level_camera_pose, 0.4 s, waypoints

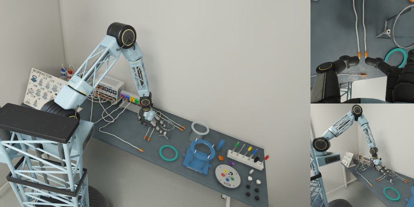R 138 1098 1092, 20 98 6, 90 -16 -41, 14, tips 0 -20 157, 30 125 157, 0 17 160, -30 123 159. Base. Camera 2015, 11 62 78, 98 -17 0
R534774523520598506590484459014t500500500i500500500m500500500r500500500 B500500500

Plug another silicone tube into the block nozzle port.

R535793520525597504582481446014i500500501r500503497
